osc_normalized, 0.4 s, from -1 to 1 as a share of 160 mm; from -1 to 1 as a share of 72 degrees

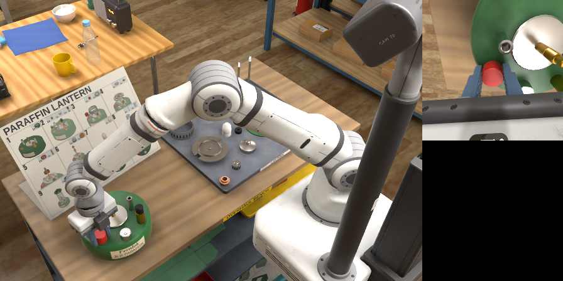R 382 528 86, -1 0 -100, 16 -99 0, 31. Base. Camera -321 721 1074, 56 -45 -69, -63 -78 0

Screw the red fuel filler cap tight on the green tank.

[0.001, -0.002, -0.001, -0.004, -0.001, -0.661, 1.00, 0.000, 0.000, 0.000]
